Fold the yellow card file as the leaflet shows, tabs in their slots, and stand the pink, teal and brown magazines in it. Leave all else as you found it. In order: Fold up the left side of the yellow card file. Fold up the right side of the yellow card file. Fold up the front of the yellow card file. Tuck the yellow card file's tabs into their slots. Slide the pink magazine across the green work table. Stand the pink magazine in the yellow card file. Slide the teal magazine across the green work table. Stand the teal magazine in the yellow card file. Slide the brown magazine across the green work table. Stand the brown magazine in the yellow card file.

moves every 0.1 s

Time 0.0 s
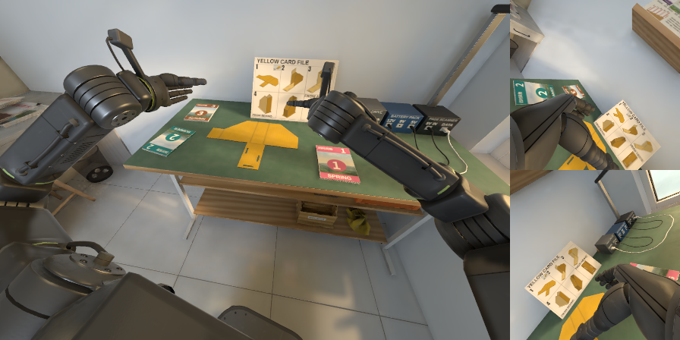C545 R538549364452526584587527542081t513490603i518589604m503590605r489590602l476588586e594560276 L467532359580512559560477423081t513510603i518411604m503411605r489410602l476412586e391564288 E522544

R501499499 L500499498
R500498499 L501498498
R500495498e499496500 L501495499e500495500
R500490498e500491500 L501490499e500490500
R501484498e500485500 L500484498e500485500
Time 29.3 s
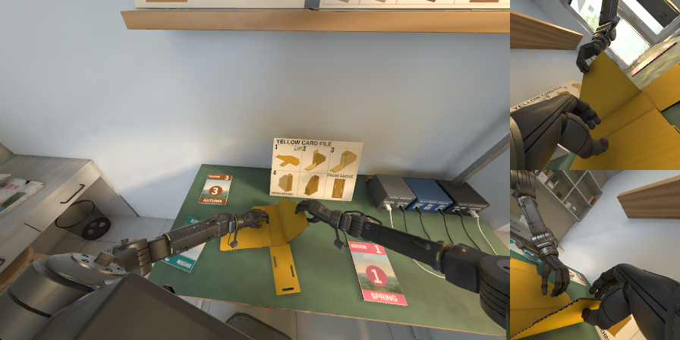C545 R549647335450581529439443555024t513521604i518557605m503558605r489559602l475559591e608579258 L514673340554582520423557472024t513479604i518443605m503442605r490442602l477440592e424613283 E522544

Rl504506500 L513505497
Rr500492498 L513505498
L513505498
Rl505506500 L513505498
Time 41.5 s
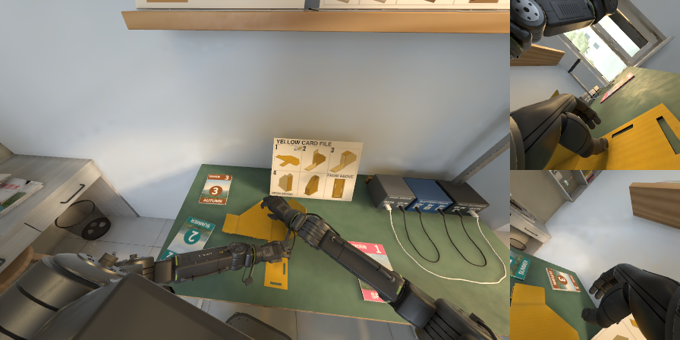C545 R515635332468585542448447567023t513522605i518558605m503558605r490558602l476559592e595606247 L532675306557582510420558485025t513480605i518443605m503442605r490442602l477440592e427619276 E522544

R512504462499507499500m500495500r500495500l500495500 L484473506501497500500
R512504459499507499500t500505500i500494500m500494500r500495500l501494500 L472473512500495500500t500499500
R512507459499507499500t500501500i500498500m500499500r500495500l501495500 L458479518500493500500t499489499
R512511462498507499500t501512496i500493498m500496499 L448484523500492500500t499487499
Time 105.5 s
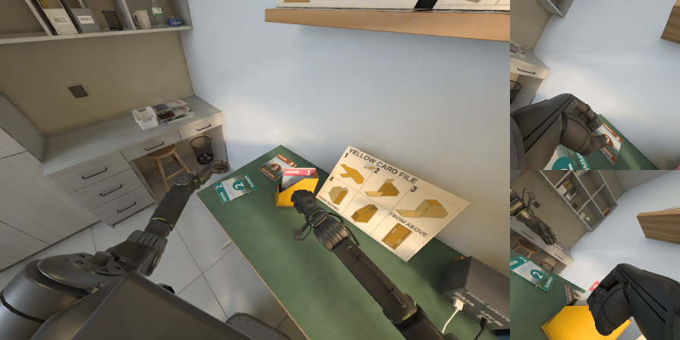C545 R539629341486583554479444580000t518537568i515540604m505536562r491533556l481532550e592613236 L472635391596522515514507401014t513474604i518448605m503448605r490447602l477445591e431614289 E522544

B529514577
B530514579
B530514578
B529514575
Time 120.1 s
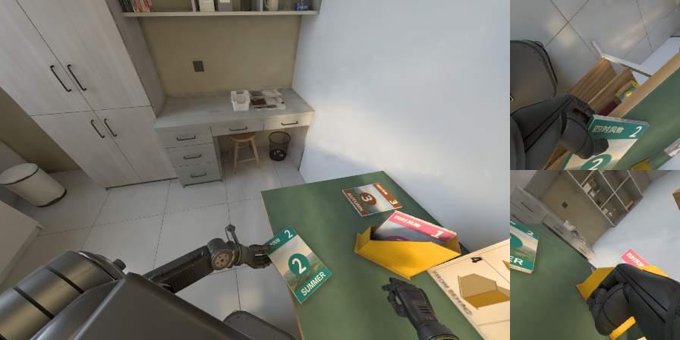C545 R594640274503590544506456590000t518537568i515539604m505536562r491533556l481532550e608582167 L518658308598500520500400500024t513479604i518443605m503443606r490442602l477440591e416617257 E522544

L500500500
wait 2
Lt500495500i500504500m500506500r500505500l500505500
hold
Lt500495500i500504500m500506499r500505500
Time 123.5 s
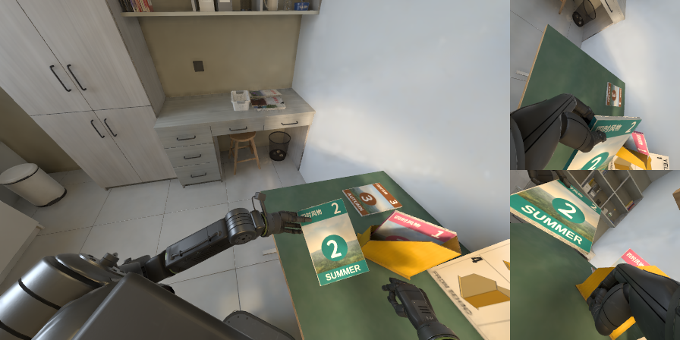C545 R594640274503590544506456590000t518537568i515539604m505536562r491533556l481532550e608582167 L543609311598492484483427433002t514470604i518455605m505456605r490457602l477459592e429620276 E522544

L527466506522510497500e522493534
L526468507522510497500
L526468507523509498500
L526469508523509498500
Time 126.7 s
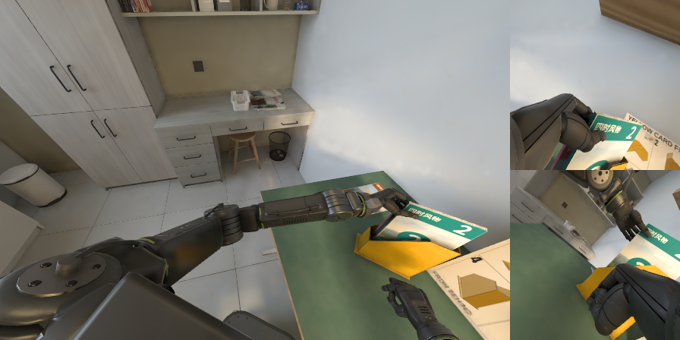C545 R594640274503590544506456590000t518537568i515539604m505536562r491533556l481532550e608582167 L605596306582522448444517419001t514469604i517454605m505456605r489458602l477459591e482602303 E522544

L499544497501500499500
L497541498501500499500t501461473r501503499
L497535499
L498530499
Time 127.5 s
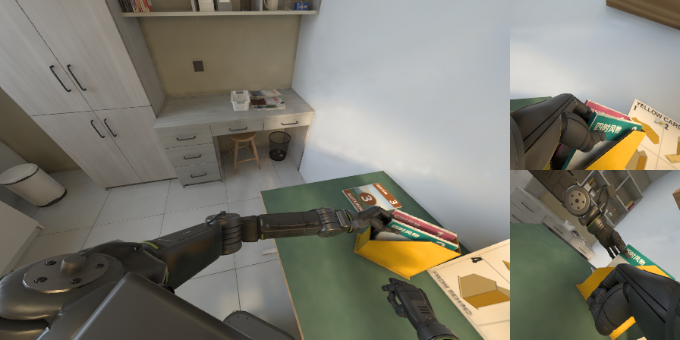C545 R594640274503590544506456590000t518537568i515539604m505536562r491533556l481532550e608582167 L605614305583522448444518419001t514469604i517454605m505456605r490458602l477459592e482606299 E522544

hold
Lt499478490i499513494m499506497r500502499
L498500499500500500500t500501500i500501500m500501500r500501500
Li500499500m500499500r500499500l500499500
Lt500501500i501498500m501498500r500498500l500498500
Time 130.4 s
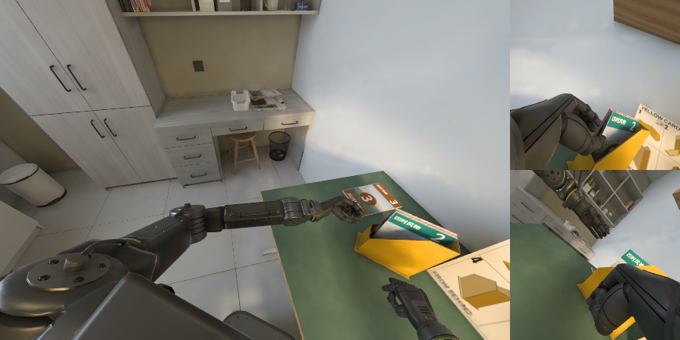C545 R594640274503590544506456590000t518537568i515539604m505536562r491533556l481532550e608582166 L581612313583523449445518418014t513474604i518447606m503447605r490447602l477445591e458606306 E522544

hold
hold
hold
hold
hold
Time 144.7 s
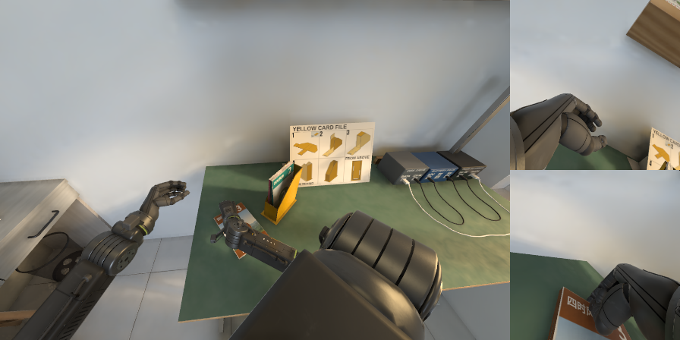C543 R471656355481586548469448580000t518537568i514540605m505536562r491533556l481532550e555626282 L453591329579522557554519418014t513474604i518447606m503447605r490447602l477445591e408602216 E456542

R517499464497479499500
R519499461497478499500
R519499460497477498500e551474513
R520499461497477498500
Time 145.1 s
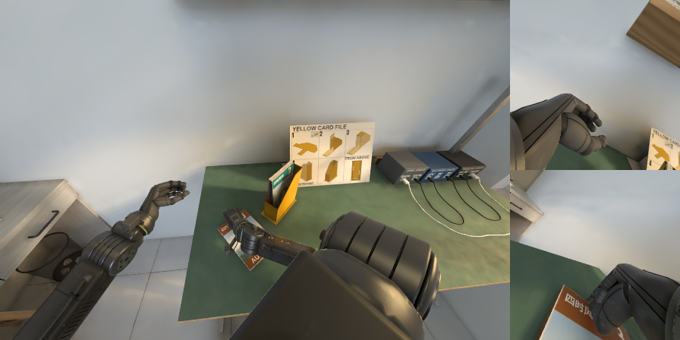C543 R476656344473587541452451573000t518537568i514540605m505536562r491533556l481532550e571620283 L453591329579522557554519418014t513474604i518447606m503447605r490447602l477445591e407602216 E456542

R521500461497477497500
R522500461497476498500
R523499461498476498500i500499499
R524499462498476499500
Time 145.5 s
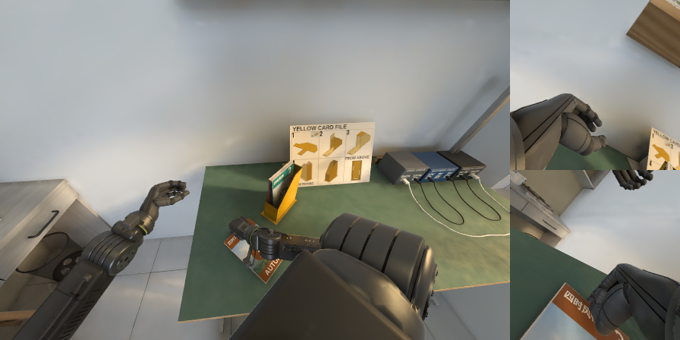C543 R483656329465589529430455556000t518537568i514540604m505536562r491533556l481532550e586609288 L453591330579522557554519418014t513474604i518447606m503447605r490447602l477445591e407602216 E456542

R525500463499477499500i500500499
R525500464499478499500i500500499
R523500468500479500500
R520500472500482500500
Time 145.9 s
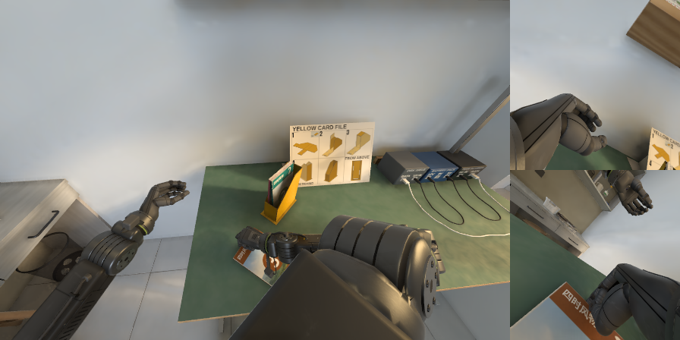C543 R491656317460590518418456536000t518536568i515537604m505536562r491533556l481532550e596598289 L452591330579522557554519418014t513474604i518447606m503447605r490447602l477445591e407602216 E456542

R513500481500488500500
R507500490
Ri500501500
Ri500502500
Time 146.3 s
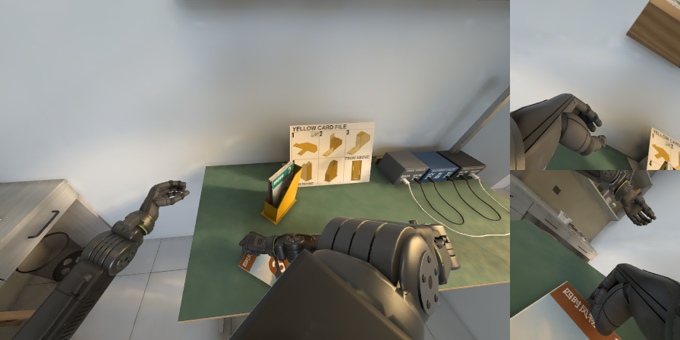C543 R494656313458590514415456528000t518536568i515537604m505536562r491533556l481532550e599594289 L452591330579522557554519418014t513474604i518447606m503447605r490447602l477445591e407602216 E456542

Ri500503500
Ri499504500
R498494500i499504501
R495486501i499505501
R486480502i500502501
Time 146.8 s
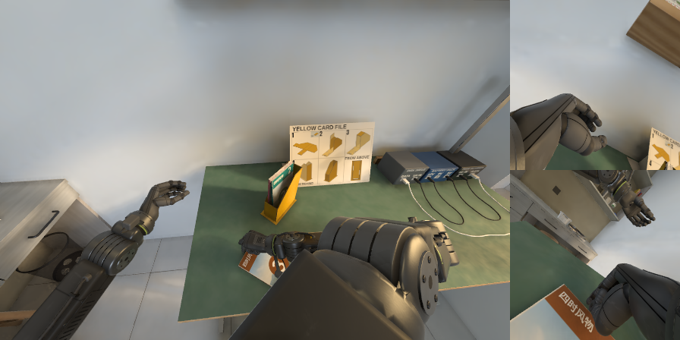C543 R493653313458590514415456528000t518537568i515539604m505536562r491533556l481532550e599593291 L452591330579522557554519418014t513474604i518447606m503447605r490447602l477445591e407602216 E456542

R474479503500501501500i500501500
R462481503500502501500i500502501
R453485503500503502500i500501500
R447487502501503502500
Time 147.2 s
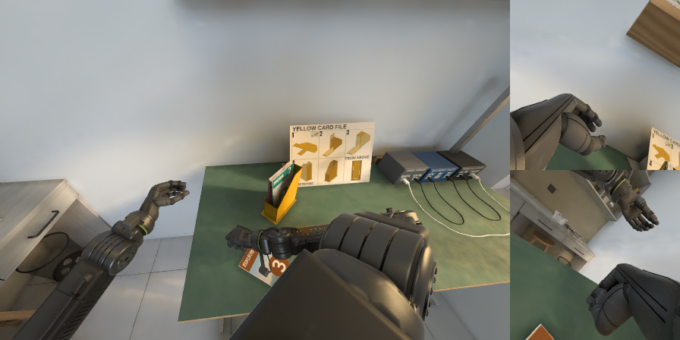C543 R481648314457589515416455530000t518537568i515540605m505536562r491533556l481532550e592596300 L452591330579522557554519418014t513474604i518447606m503447605r490447602l477445591e407602216 E456542

R445487502501502502500e455530520
R443487502501502502500i500499500e452530517
R443487503501502502500i500498500
R453490502i500499500
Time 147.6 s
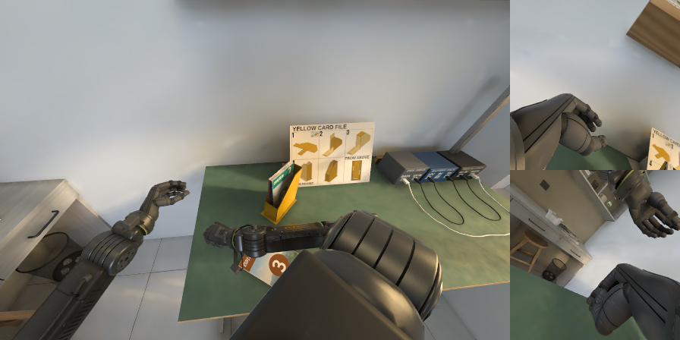C543 R462644316456588517418453532000t518537568i515539604m505536562r491533556l481532550e577607305 L453591330579522557554519418014t513474604i518447606m503447605r490447602l477445591e407602216 E456542

R471493500500501501500
Ri500501500
hold
hold
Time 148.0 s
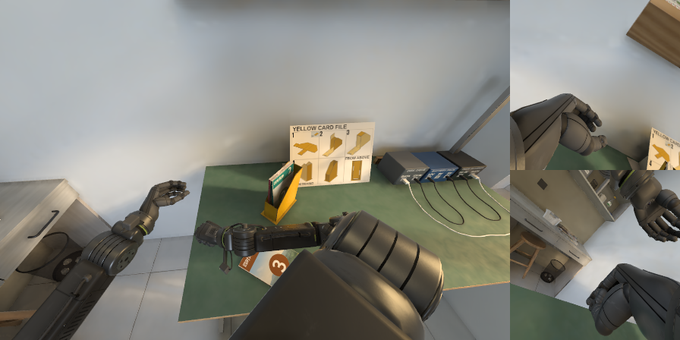C543 R457643316456588517418453532000t518537568i515538604m505536562r491533556l481532550e570610306 L453591329579522557554519418014t513474604i518447606m503447605r490447602l477445591e407602216 E456542

hold
Ri500501501
B496497500
R500499499 B489491499
Ri499502501 B481484498
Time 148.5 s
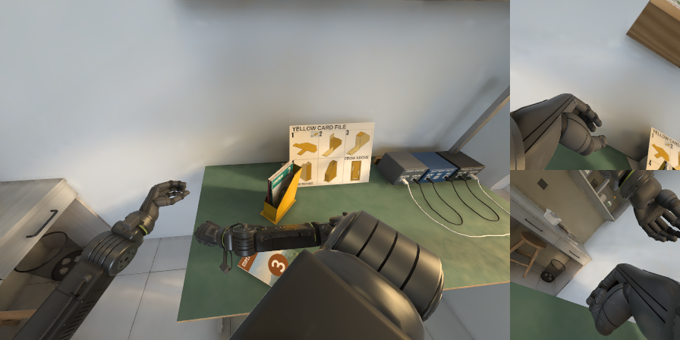C543 R458643316456588517418453532000t518537568i515539604m505536562r491533556l481532550e572610306 L453591329579522557554519418014t513474604i518447606m503447605r490447602l477445591e409602216 E456542

B473478496
B466472496
B460467495
B456464495
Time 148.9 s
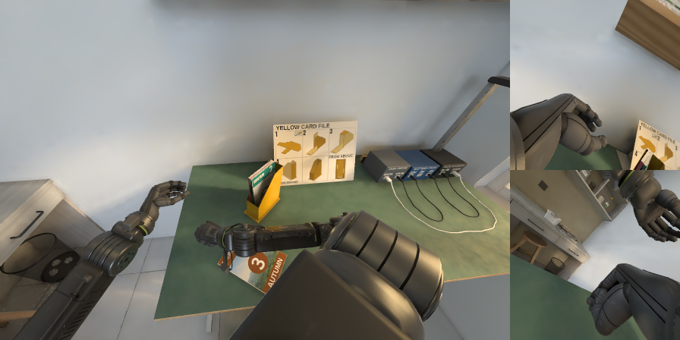C543 R457643316456588517418453532000t518537568i514540604m505536562r491533556l481532550e571610306 L453591329579522557554519418014t513474604i518447606m503447605r490447602l477445591e408602216 E456542

B452461494
B449458494
B447457494
B447457494
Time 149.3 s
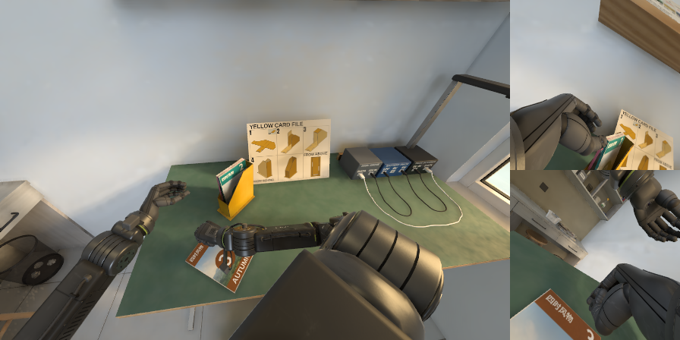C543 R457643316456588517418452532000t518537568i514540604m505536562r491533556l481532550e571610306 L453591329579522557554519418014t513474604i518447606m503447605r490447602l477445591e408602216 E456542

B448458494
B451459494
B454462495
B459466495
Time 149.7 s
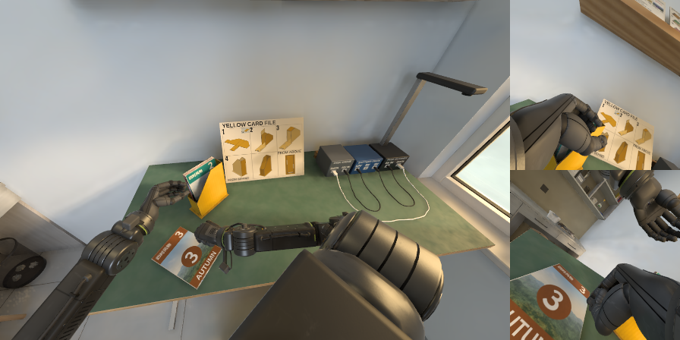C543 R456643316456588517418452532000t518537568i514540604m505536562r491533556l481532550e570610306 L452591330579523557554519418014t513474604i518447606m503447605r490447602l477445591e407602216 E456542

B465471496
B471476496
B478482497
B486489498
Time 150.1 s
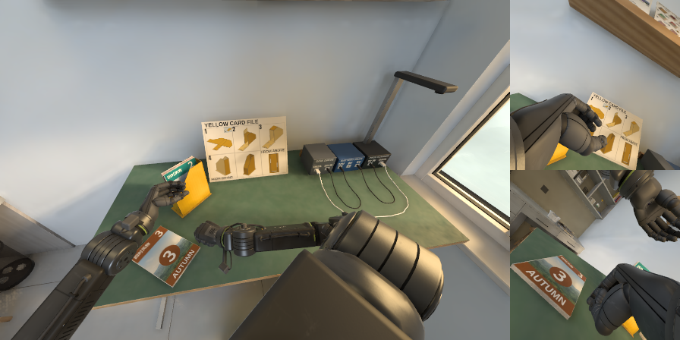C543 R456643316456588517418452532000t518537568i515540604m505536562r491533556l481532550e570610306 L452591330579523557554519418014t513474604i518447606m503447605r490447602l477445591e407602216 E456542

B494495500
hold
hold
hold
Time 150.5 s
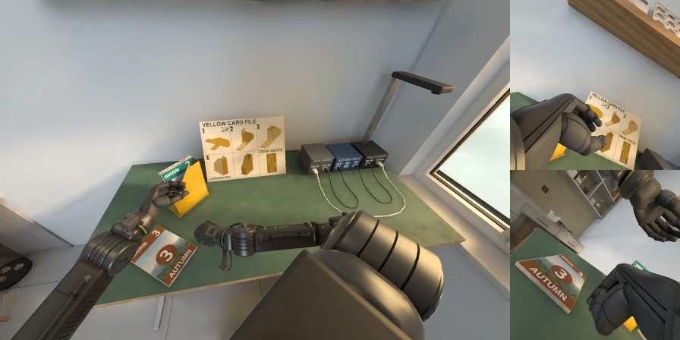C543 R456643316456588517418453532000t518537568i515540604m505536562r491533556l481532550e570610306 L452591330579522557554519418014t513474604i518447606m503447605r490447602l477445591e407601216 E456542

hold
hold
hold
hold
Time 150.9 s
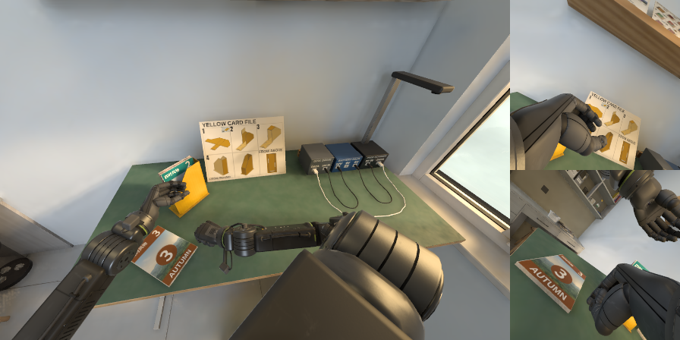C543 R457643316456588517418452532000t518537568i515540604m505536562r491533556l481532550e570610306 L453591330579522557554519418014t513474604i518447606m503447605r490447602l477445591e407602216 E456542

E501500
E515501
E544503
E578505
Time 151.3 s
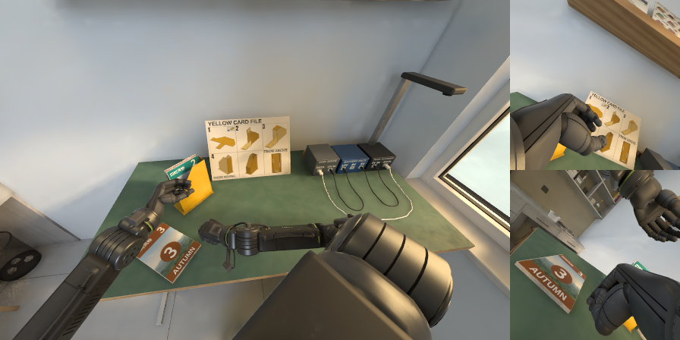C543 R462643319457588520420452537000t518537568i515540604m505536562r491533556l481532550e575610302 L459591332583522552549519415014t513474604i518447606m503447605r490447602l477445591e407602222 E459542

E607507
E622508
E620508
E599507
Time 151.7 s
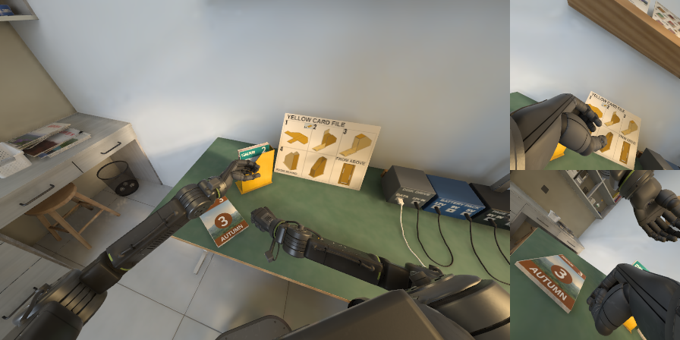C545 R509642328471588538447452570000t518537568i515540604m505536562r491533556l481532550e601609261 L513590342597522508504519402014t513474604i518447606m503447605r490447602l477445591e416601267 E487544

E565504
hold
hold
hold
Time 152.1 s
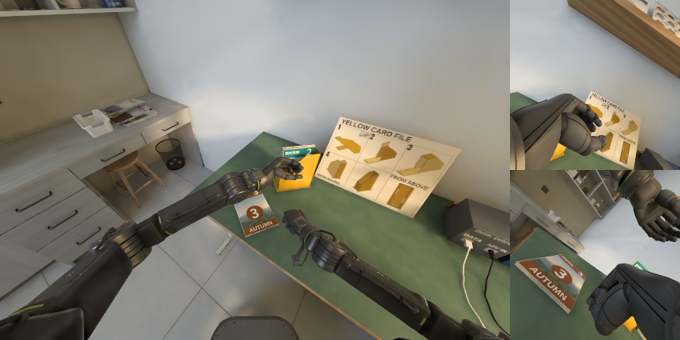C545 R531642324480588543463452580000t518537568i515540604m505536562r491533556l481532550e606609239 L538590337596522486482519403014t513474604i518447606m503447605r490447602l477445591e427601286 E500545

hold
hold
hold
R485500516502498501500
R470501533503496502500
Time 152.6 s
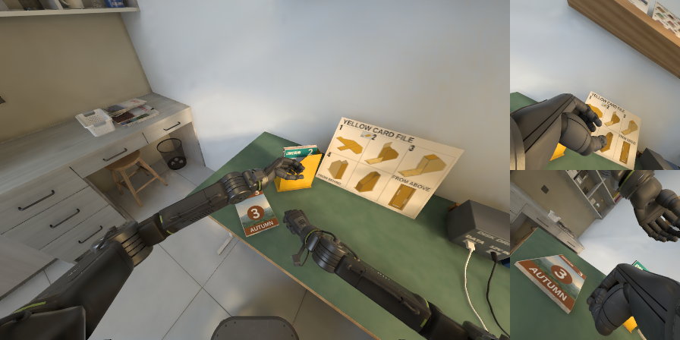C545 R531642325480588544463452580000t518537568i515540604m505536562r491533556l481532550e606610239 L538590337596522486481519404014t513474604i518447606m503447605r490447602l477445591e427601286 E500545

R458502546504494502500
R455502550504494502500
R454501551505493502500
R454501550505493502500
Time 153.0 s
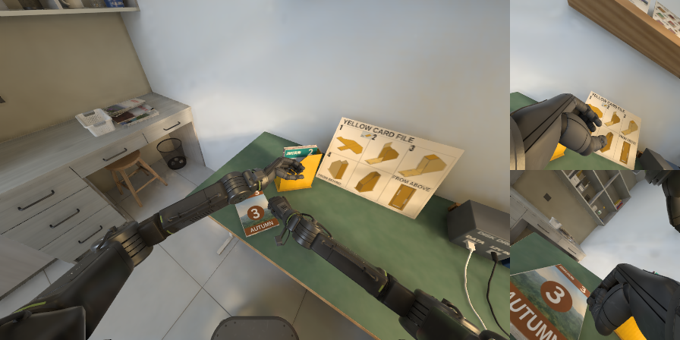C546 R517643342475585546459448575000t518537568i515540604m505536562r491533556l481532550e593615254 L538590337596522486482519404014t513474604i518447606m503447605r490447602l477445591e427601286 E500545

R454501550505494503500
R455501550505494503500
R456503549504494503500
R458505546504495502500
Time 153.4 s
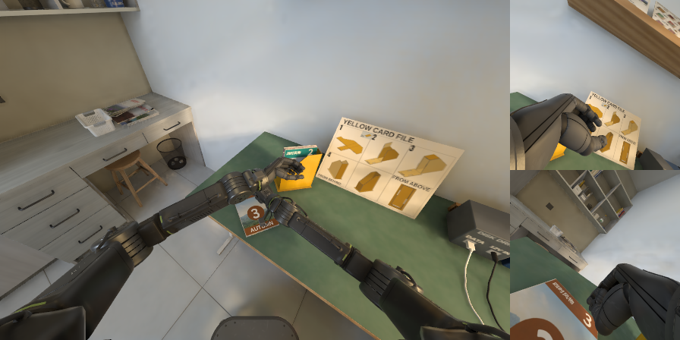C546 R501644359468582548456442569000t518537568i515540604m505536562r491533556l481532550e578614270 L538590337596522486482519404014t513474604i518447606m503447605r490447602l477445591e427601286 E500545

R463510541503496501500
R469513535
R479511522
hold
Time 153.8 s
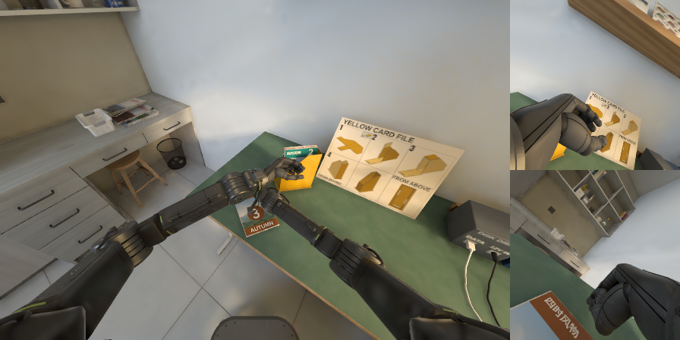C546 R490648372466580549454440566000t518537568i515540604m505536562r491533556l481532550e563611280 L538590336596522486482519404014t513474604i518447606m503447605r490447602l477445591e427601286 E500545

R497501502
hold
hold
hold
